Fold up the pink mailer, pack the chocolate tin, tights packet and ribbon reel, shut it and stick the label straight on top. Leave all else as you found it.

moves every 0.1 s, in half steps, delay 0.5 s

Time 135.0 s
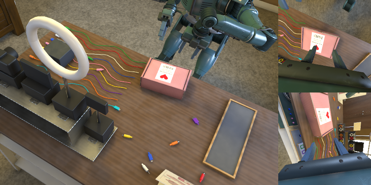C553 R540720503473557423481418446060e488696579 L566711464480598507592521468057e646685468

hold
hold
hold
hold
hold
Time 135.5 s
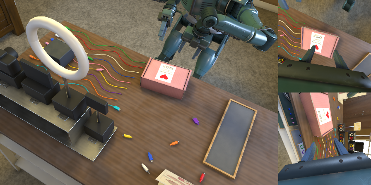C553 R540721503473557423481418446060e488696579 L566711464480598507592521468060e646685468

hold
hold
hold
hold
hold
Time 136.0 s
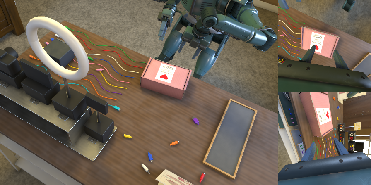C553 R540721503473557423481418446060e488696579 L566711464480598507592521468060e646685468

done
